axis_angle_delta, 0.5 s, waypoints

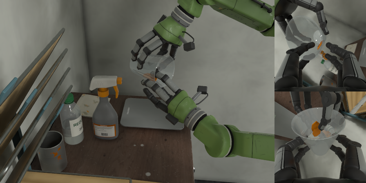R 520 -122 265, 56 10 -82, 59 65 48, 65, tips 18 -41 146, 18 39 146, -18 35 146, -18 -37 146. L 503 -81 222, 75 -61 24, -10 -47 -88, 29, tips 18 22 146, 18 -22 147, -18 -22 146, -18 22 146. Camera 468 644 659, 9 -84 -54, -99 -10 0

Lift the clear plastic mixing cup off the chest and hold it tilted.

right position: 0.0 0.0 0.0; gripper: 5.0; thumb: 0.0 0.6 -0.1; index: 0.0 -1.0 -0.2; middle: 0.0 -0.8 -0.2; ring: 0.0 0.9 -0.2
left position: 0.2 -0.2 -0.1; rotation: -0.01 0.11 0.99 0.5; gripper: 1.6; thumb: 0.0 -0.7 0.0; index: 0.0 0.7 0.0; middle: 0.0 0.7 0.0; ring: 0.0 -0.7 0.0
